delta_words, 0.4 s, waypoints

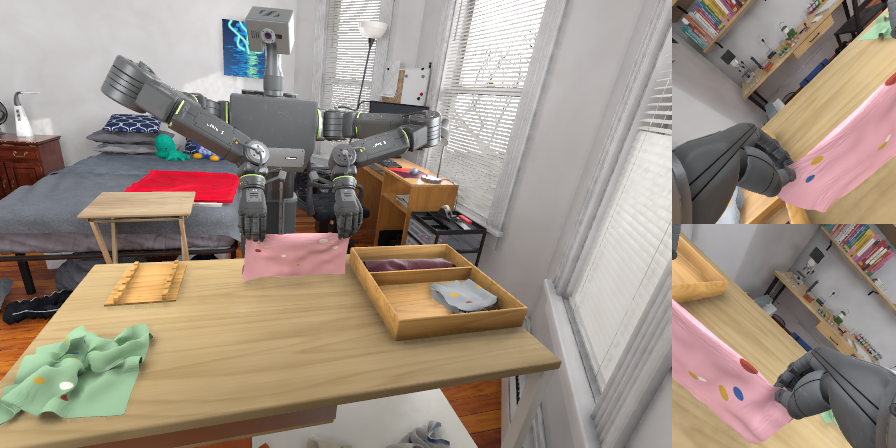R -162 349 759, 0 100 1, 25 1 -97, 0, tips 13 40 101, 19 47 105, 4 47 105, -11 42 103, -23 43 92. L 44 348 812, 1 100 0, -25 0 97, 0, tips 14 -36 103, 18 -48 106, 5 -45 105, -11 -40 102, -23 -42 92. Base. Camera 499, 3 37 93, 100 -8 0

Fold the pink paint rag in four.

R right 4 down 16 near 17 tipaway 0t506528480i497479489m499489494r500501500l500501500 L right 5 down 16 near 17 tipaway 0t504467478i498523489m499510495r500499500l500500500
